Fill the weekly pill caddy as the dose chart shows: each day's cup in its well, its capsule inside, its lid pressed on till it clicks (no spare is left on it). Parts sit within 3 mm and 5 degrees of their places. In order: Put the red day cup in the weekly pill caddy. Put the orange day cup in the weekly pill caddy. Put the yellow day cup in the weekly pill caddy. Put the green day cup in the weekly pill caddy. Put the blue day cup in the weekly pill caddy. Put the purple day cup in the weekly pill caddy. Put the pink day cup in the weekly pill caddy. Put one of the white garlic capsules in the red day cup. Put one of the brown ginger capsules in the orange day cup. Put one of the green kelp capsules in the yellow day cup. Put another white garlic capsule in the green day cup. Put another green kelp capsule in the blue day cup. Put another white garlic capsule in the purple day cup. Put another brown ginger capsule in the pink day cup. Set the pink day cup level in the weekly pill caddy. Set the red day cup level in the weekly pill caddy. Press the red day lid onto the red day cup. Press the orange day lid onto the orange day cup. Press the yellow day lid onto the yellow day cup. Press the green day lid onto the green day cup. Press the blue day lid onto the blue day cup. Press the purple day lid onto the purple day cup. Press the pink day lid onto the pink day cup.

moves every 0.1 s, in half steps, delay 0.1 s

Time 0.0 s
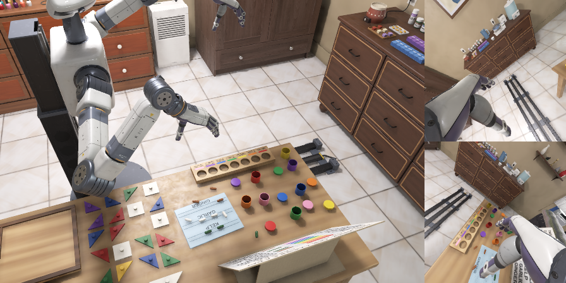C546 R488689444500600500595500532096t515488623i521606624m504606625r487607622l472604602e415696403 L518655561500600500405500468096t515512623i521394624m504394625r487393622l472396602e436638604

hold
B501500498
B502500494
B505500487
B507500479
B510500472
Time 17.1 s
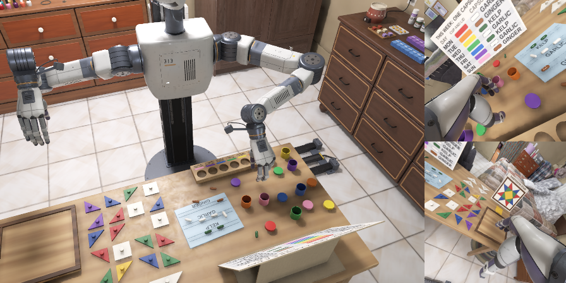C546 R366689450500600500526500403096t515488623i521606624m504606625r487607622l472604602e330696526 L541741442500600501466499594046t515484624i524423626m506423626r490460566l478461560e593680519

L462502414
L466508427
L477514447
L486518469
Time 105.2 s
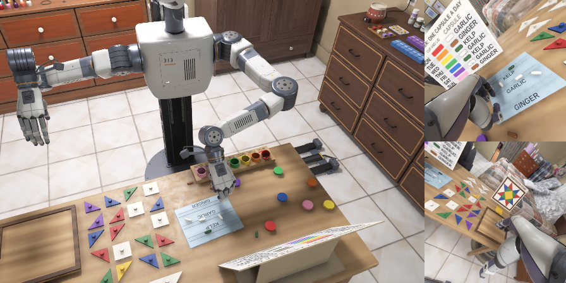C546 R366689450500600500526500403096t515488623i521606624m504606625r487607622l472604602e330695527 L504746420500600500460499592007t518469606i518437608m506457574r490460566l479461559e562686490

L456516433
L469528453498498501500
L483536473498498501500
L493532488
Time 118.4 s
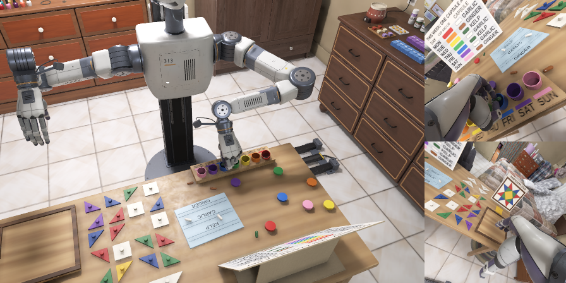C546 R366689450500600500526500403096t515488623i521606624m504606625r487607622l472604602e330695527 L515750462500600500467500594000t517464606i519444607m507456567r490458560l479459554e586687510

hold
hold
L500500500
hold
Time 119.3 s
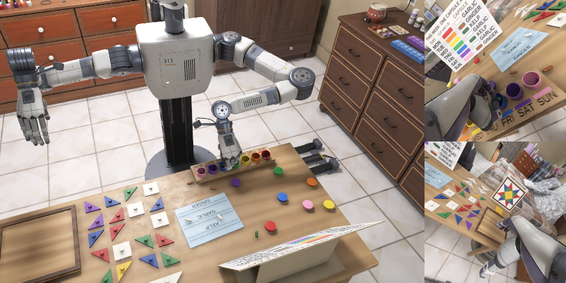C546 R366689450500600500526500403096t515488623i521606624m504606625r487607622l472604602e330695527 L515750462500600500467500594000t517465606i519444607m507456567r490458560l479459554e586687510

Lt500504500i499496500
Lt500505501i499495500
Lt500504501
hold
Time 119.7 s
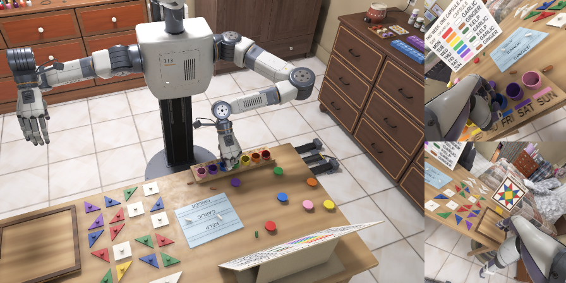C546 R366689450500600500526500403096t515488623i521606624m504606625r487607622l472604602e330695527 L515750462500600500467500594003t518467605i519442606m507456567r490458560l479459554e586687510

Lt500504501i499496502
Li499495502
Lt499504501
Lt499505502i499494503
hold
L497496495t499506502i499493503
L493484486500504500500
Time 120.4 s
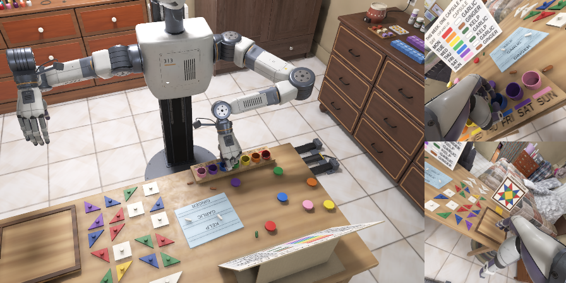C546 R366689450500600500526500403096t515488623i521606624m504606625r487607622l472604602e330695527 L515750462500600500467500594003t518467605i519442606m507456567r490458560l479459554e586687510

L482474466500510500500
L468476440497520499500i498493503
L455488419500528500500t500498500i500501500m500500503r500500502l500501502
L448496405500532500500t501496500m500500505l500501504
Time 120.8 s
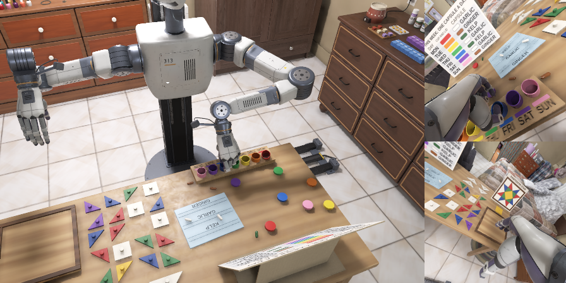C546 R366689450500600500526500403096t515488623i521606624m504606625r487607622l472604602e330695527 L511746455500600500475500597012t517473606i517434609m507456567r490458560l479459554e582684505

L446498397500534500500i501503499m500500505l500501504
L445498396498536501500i500501499m500500504r499500502l500501503
L443500396498536501500
L444500398498536501500r500500502
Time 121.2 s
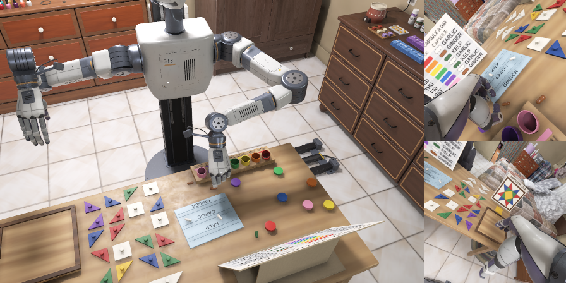C546 R366689450500600500526500403096t515488623i521606624m504606625r487607622l472604602e330695527 L501746436500600501497499600007t518469606i518437608m507457573r490458563l479461559e573684497

L445500400498534501500
L450500404498532501500r500501501
L454504416498528501500r500501501
L460510428498526501500
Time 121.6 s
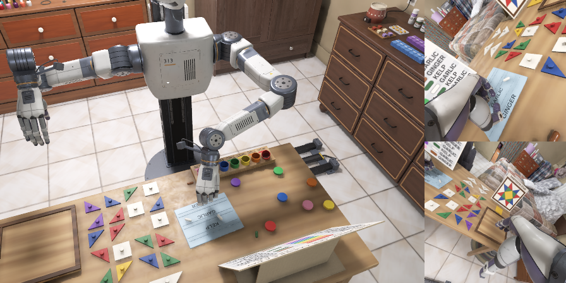C546 R366689450500600500526500403096t515488623i521606624m504606625r487607622l472604602e330695527 L492746417500600501519499598007t518469606i518437608m507457574r490459565l478461559e561684490

L469520442498522501500r500501501
L479530459498516501500
L488534477498510501500
L496530493
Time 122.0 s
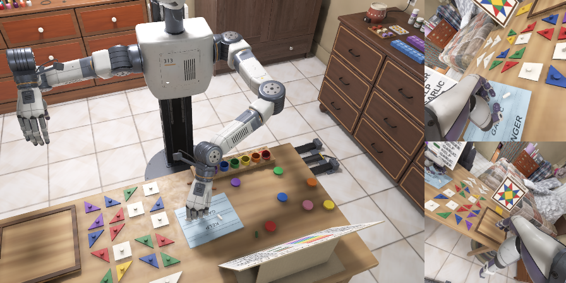C546 R366689450500600500526500403096t515488623i521606624m504606625r487607622l472604602e330695527 L486750406500600500532500595007t518469606i518437608m507457574r490460566l479461559e553688486

L499522498500502500500
hold
L500504500
hold
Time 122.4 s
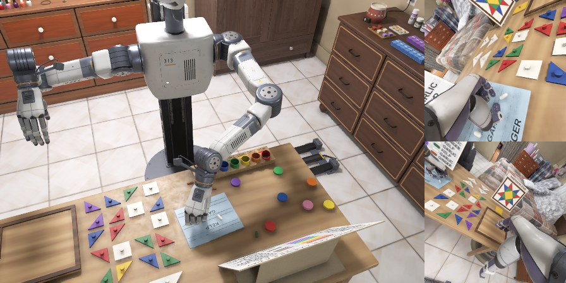C546 R366689450500600500526500403096t515488623i521606624m504606625r487607622l472604602e330695527 L486753406500600500533500594007t518469606i518437608m507457574r490460566l479461559e552689486

hold
hold
L487512498500498500500t500498499i500502499
L477522494t500492497i501508497m500500498r500499498l500500499
L475532495500498500500t500497499i501503499m499500500r500499500l501500500
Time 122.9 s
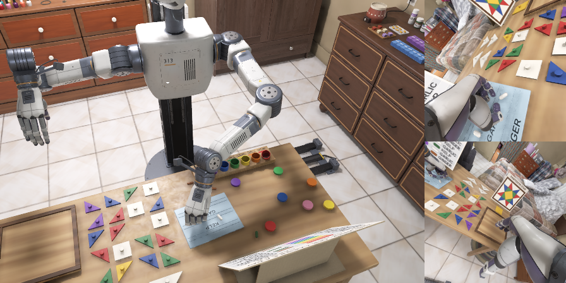C546 R366689450500600500526500403096t515488623i521606624m504606625r487607622l472604602e330695527 L485755406500600500533500595005t518468606i518438607m507457574r490460566l478461559e550690486

L485530497t501491496i502508496m500500498r500500498l501499498
L496520500500498500500t500502501i500501501m500500501r500500501l500500501
Lt500497498i500505498m500500498r500500498l500500499
Lt500495498i500505499m500500497r500500497l500500497
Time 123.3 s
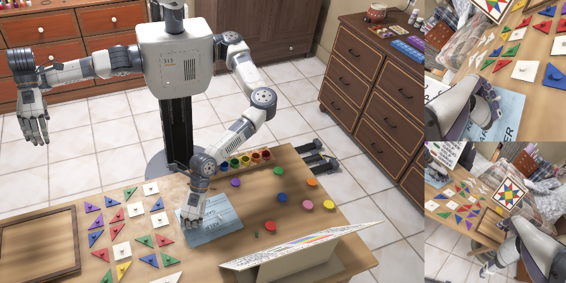C546 R366689450500600500526500403096t515488623i521606624m504606625r487607622l472604602e330695527 L482759405500600500532500595000t518464605i519443606m506457573r490460565l479461559e548692485

Lt501496499l501499497
Lt500497499i500503500m500500497r500500497l501499498
Lt500499500i500501501m500500497r500500497l501499498
L501504502i500500501m500500497l500500498
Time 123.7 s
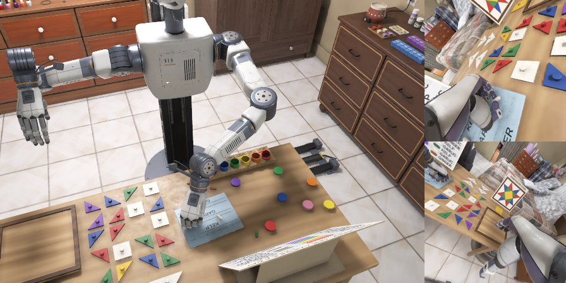C546 R366689450500600500526500403096t515488623i521606624m504606625r487607622l472604602e330695527 L482759405500600500532500595000t518464605i519444606m507456569r490460561l479460555e548692485

Lt500501500i500499501r500499499l500500499
L502504499m500500501r500499501l500500501
Lt500501501m500500502r500500502l500500502
Lm500500503r500500502
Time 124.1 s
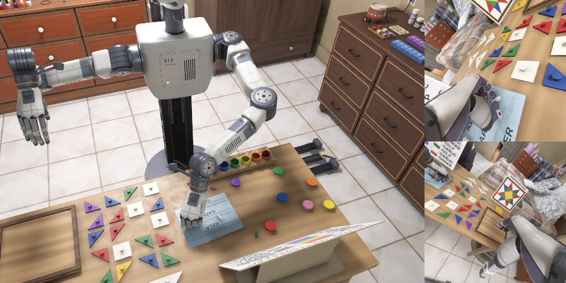C546 R366689450500600500526500403096t515488623i521606624m504606625r487607622l472604602e330695527 L482758405500600500532500595000t518465605i519444606m507457567r490459560l479460554e548692485

Lm500500503r500500502l500501502
Lt500499499
Lt500498499
L501502502m500500499r500500499l501499499
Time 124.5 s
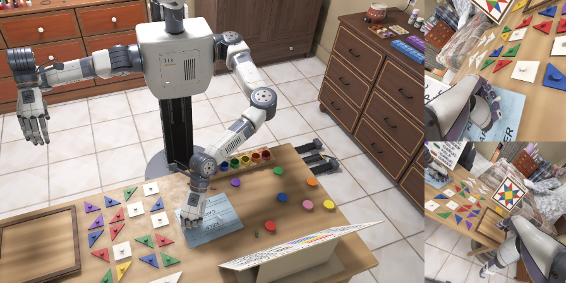C546 R366689450500600500526500403096t515488623i521606624m504606625r487607622l472604602e330695527 L482758405500600500532500595000t518465605i519444606m507457570r490459562l478461557e548692485

L501488502500498500500t501498500i500501501m500500498r500500498
L501470502500494500500l500499498
L505446509500486500500m500499498
L510434524500480500500t500498499i500502499r499499499
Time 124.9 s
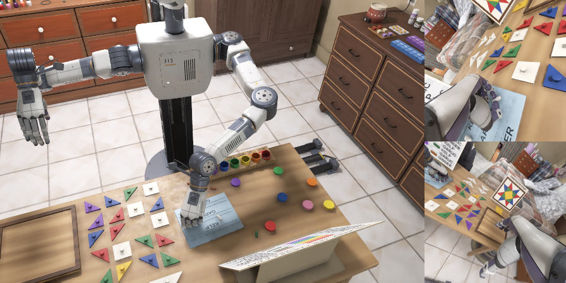C546 R366689450500600500526500403096t515488623i521606624m504606625r487607622l472604602e330695527 L482755405500600500529500596000t518464606i519443608m507457569r490459561l479460555e549689485

L522442547500476500500t500497499
L530462566500474500500
L535482579500474500500
L537494584502472499500
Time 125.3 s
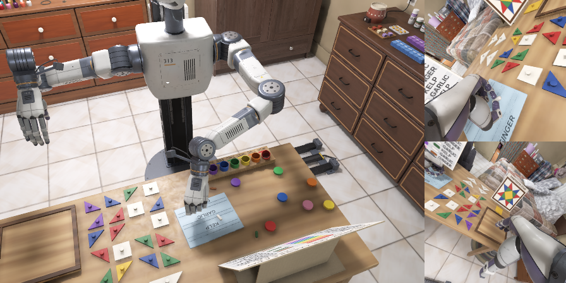C546 R366689450500600500526500403096t515488623i521606624m504606625r487607622l472604602e330695527 L486746415500600499514501599000t518464606i519443608m507456568r490458560l478459555e558683488

L537500584502472499500
L537502584502472499500
L537502584502474499500
L537502584502474499500
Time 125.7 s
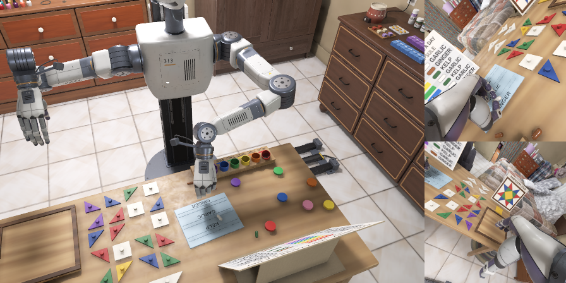C546 R366689450500600500526500403096t515488623i521606624m504606625r487607622l472604602e330695527 L493745431500600499496501600000t518464606i519443608m507456568r490458560l478459555e567683493

L537502584502474499500
L536502585502472499500
L535504579502474499500
L531508572502476499500
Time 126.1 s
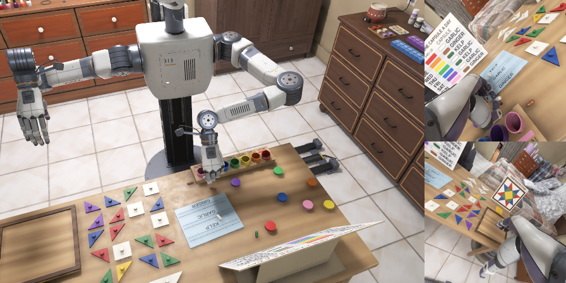C546 R366689450500600500526500403096t515488623i521606624m504606625r487607622l472604602e330695527 L500745447500600499478501598000t518464606i519443608m507456568r490458560l478459555e574683498

L526514559502482499500
L520520546502486499500
L511524526
L504522512
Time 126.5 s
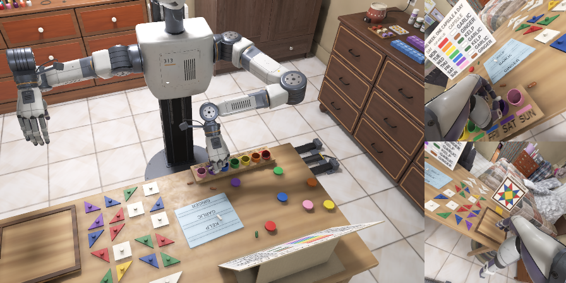C546 R366689450500600500526500403096t515488623i521606624m504606625r487607622l472604602e330695527 L504748457500600499467501594000t518464606i519443608m507456568r490458560l478459555e576685500

L501514502
hold
hold
hold
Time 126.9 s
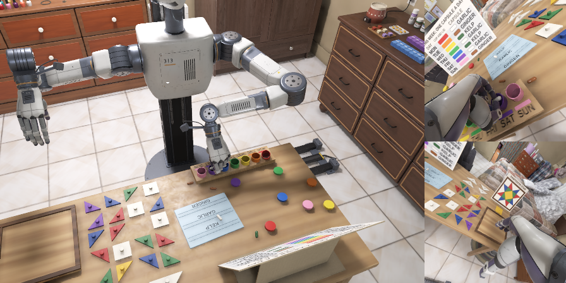C546 R366689450500600500526500403096t515488623i521606624m504606625r487607622l472604602e330695527 L504750458500600499467501594000t518464606i519443607m507456568r490458560l478459555e576686500

Lt499498499
Lt500499500i500501500
Lt500501500i500499500
Lt500504501i499496500
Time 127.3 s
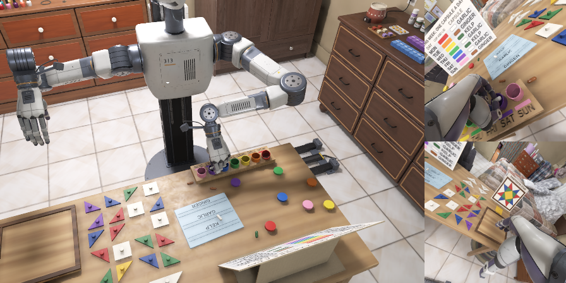C546 R366689450500600500526500403096t515488623i521606624m504606625r487607622l472604602e330695527 L504750458500600499467501594000t518464606i519443607m507456568r490458560l478459555e576686500

Lt500504500
hold
Lt500503501i499497501
Lt500503501i499496501
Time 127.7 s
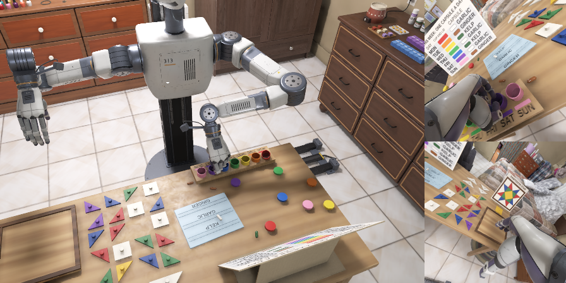C546 R366689450500600500526500403096t515488623i521606624m504606625r487607622l472604602e330695527 L504750458500600500467500594003t518466605i519442606m507456568r490458560l478459555e576686500

Lt500504501i499496502
Li499495502
hold
Lt500505502i499494502
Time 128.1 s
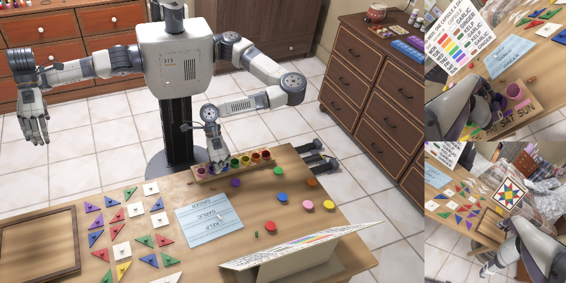C546 R366689450500600500526500403096t515488623i521606624m504606625r487607622l472604602e330695527 L504750458500600500467500594003t518466605i519441606m507456568r490458560l478459555e576686500

L498498496i499494503
L494486485500506500500i499493503
L487474466500512500500t500506503
L476474438500524500500t499503502m500500501r500500501l500500501
L465484417500534500500t500498500i500501499m500501504r500500502l500501502
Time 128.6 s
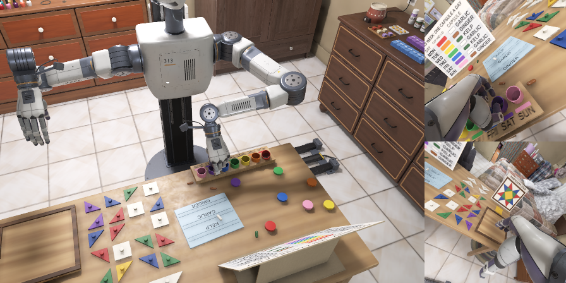C546 R366689450500600500526500403096t515488623i521606624m504606625r487607622l472604602e330695527 L503747454500600500471500596011t518471607i518435609m507456568r490458560l478459555e575684499

L462494402500542500500i500503499m500501505l501502503
L461500401498542501500t500498499m500500504r500500502l501501503
L464506406498540501500m500500503r500500502
L467512420498536501500r500500502l500500502
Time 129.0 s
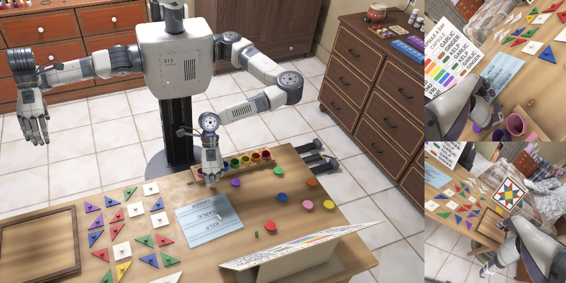C546 R366689450500600500526500403096t515488623i521606624m504606625r487607622l472604602e330695527 L496746436501600500497500600007t518469606i518437608m507456573r490459563l479461558e570682495

L476524442499528503500r500500502
L485534463499520503500
L493536483500512500500r500501501
L497528495
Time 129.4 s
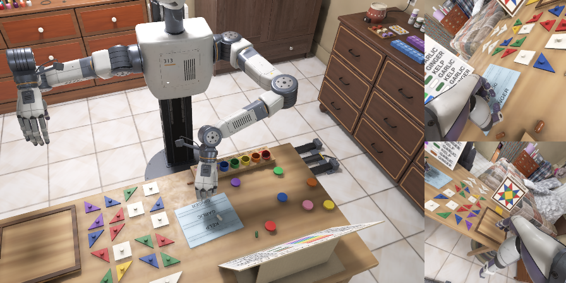C546 R366689450500600500526500403096t515488623i521606624m504606625r487607622l472604602e330695527 L492751426500600500514500599007t518469606i518437608m507457574r490459565l478461559e566685492

L498516501r500501501
hold
hold
hold
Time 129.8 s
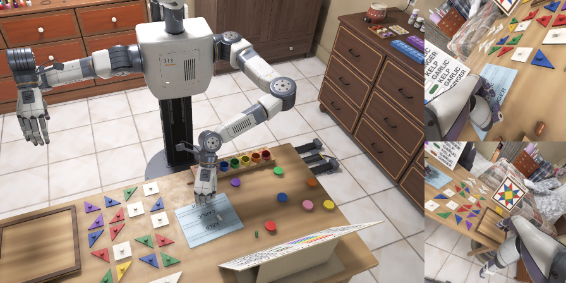C546 R366689450500600500526500403096t515488623i521606624m504606625r487607622l472604602e330695527 L492753426500600500516500599007t518469606i518437608m507457574r490460566l478461560e566686492

L503482501498502501500t500502500i500498500
L508464507500506500500
L527456522500516500500
L548466540500524500500
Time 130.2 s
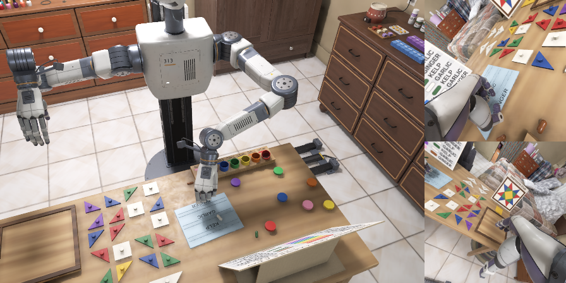C546 R366689450500600500526500403096t515488623i521606624m504606625r487607622l472604602e330695527 L494748427500600500520500598009t518470606i518435608m507457574r490460566l478461560e569683494

L563484551500528500500
L564500552501528502500
L553516545501524502500
L543526534501520502500
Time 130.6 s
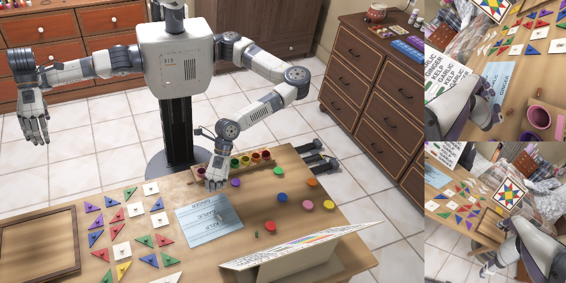C546 R366689450500600500526500403096t515488623i521606624m504606625r487607622l472604602e330695527 L505747437500600499537501593010t518471606i518435608m507457574r490460566l478461560e582681505

L526534523502516499500
L513536511502512499500
L504530503
L502522499
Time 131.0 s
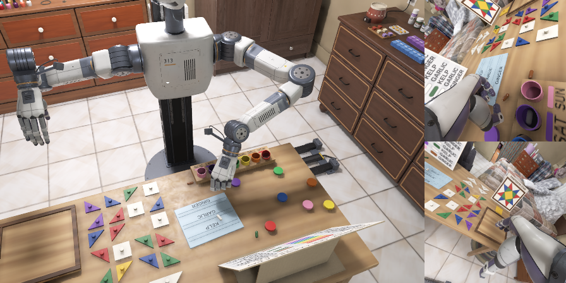C546 R366689450500600500526500403096t515488623i521606624m504606625r487607622l472604602e330695527 L508753440500600500544500590010t518471606i518435608m507457574r490460566l478461560e585684508

L500512500
hold
hold
hold
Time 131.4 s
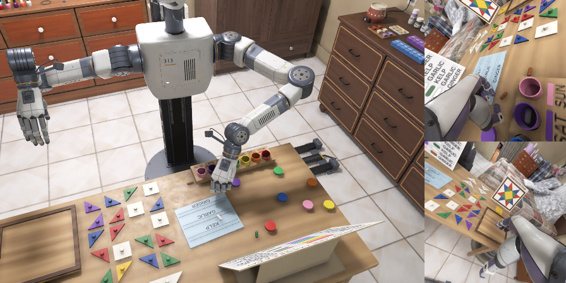C546 R366689450500600500526500403096t515488623i521606624m504606625r487607622l472604602e330695527 L508755440500600500544500590010t518471606i518435608m507457574r490460566l478461560e585684508

L488508499
L478516500
L475524500500502500500
L484524499
L491518500
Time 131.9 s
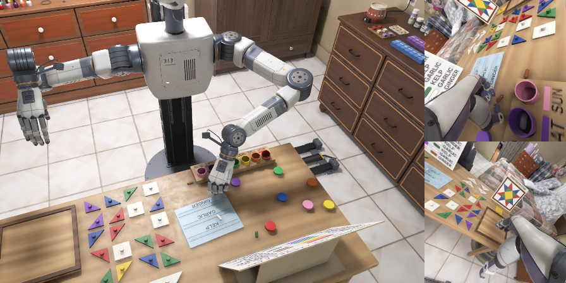C546 R366689450500600500526500403096t515488623i521606624m504606625r487607622l472604602e330695527 L505758440500600500545500589010t518471606i518435608m507457574r490460566l478461560e582687506

hold
hold
hold
L502502499
L502504499
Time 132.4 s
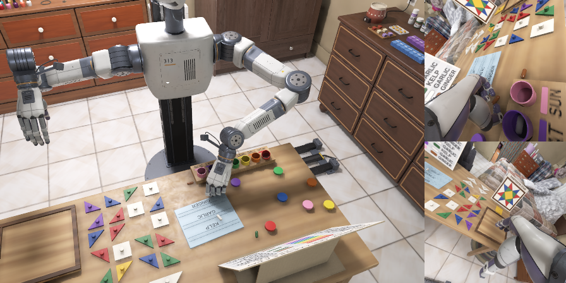C546 R366689450500600500526500403096t515488623i521606624m504606625r487607622l472604602e330695527 L504760440500600500545500589010t518471606i518435608m507457574r490460566l478461560e582688506

L502506499
L500500500
hold
hold
hold
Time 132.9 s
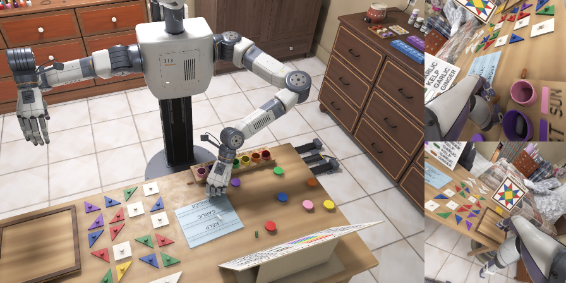C546 R366689450500600500526500403096t515488623i521606624m504606625r487607622l472604602e330695527 L504760440500600500545500589010t518471606i518435608m507457574r490460566l478461560e582688506

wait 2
Lt500497500i500503500
Lt500495500i500505500
hold
Li501505500
L500498500i501505500
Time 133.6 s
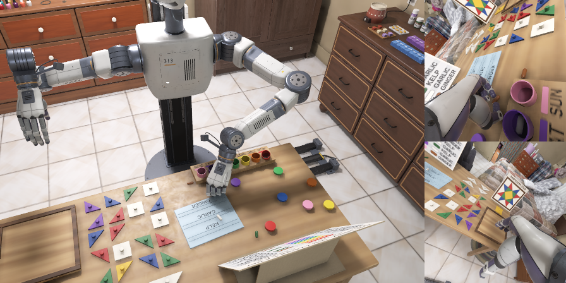C546 R366689450500600500526500403096t515488623i521606624m504606625r487607622l472604602e330695527 L504760440500600500545500589002t518466606i518441608m507457574r490460566l478461560e582688506

Lt500499500i501505500
Lt500498500i500505500
Lt500500499i500501499
Lt500499498i500501498m500500497r500500497l501499498
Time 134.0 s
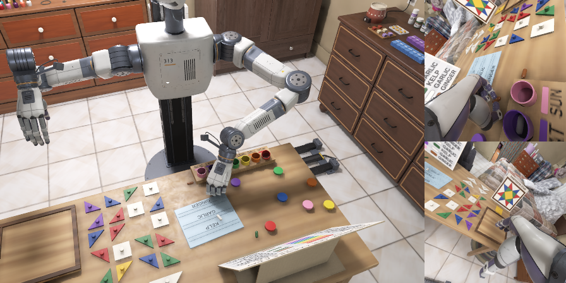C546 R366689450500600500526500403096t515488623i521606624m504606625r487607622l472604602e330695527 L504759440500600500545500589000t518466607i519445608m507457574r490460566l478461560e582688506

hold
Lt500497499i500503499m500500497r500500497l501500497
Lm500500497r500500497l500500498
Lm500500497l500500498
